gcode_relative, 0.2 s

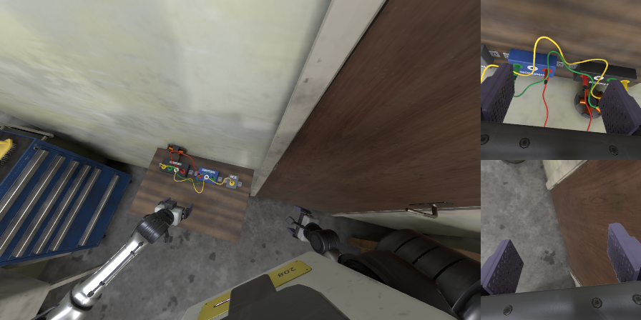R 116 -249 83, 48 9 -87, 72 -61 33, 94. L 357 210 132, 41 -28 -87, 57 82 0, 94. Base. Camera 210 -20 856, 32 -12 -94, -36 -93 0

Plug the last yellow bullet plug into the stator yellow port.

M2
